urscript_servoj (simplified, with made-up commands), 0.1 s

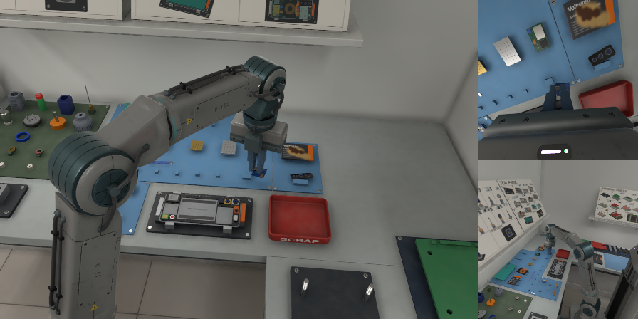R joints 25 14 -26 82 6 85 -25, 392 -342 50, 0 0 -100, -44 -90 0, 8. Torso joints 159. Base. Camera -253 -221 666, 73 -9 -67, -10 -99 3
servoj([0.4421, 0.2524, -0.4546, 1.4278, 0.1080, 1.4842, -0.4359])
rq_move(236)
set_torso([0.159])
set_base([0.000, 0.000, 0.0000])

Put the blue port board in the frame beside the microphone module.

servoj([0.3720, 0.1182, -0.4287, 1.5648, 0.0471, 1.4670, -0.4066])
rq_move(238)
set_base([0.000, 0.000, 0.0002])
